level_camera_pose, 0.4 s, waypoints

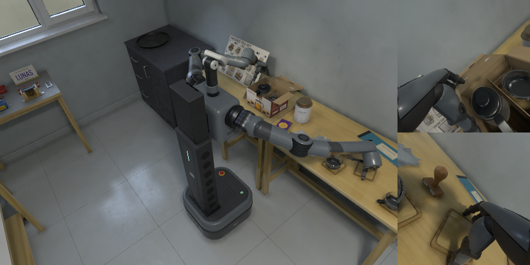R 770 1292 940, 6 100 -3, 66 -2 75, 71, tips 17 -13 122, 29 105 123, 6 44 75, -13 40 67. L 309 1103 1651, -1 100 0, -87 0 -49, 70, tips 17 13 122, 29 -104 124, 6 -43 75, -13 -40 66. Base. Camera 2055, -8 69 72, 99 11 0
R693823485506600497566498575071t500500500i500500500m500500500r500500500 L577776663499600500413500451070t500500500i500500500m500500500r500500500 B500500500

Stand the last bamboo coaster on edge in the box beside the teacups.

R693825485506600497566498575070m500500499 Li500498500m500499499r500500499
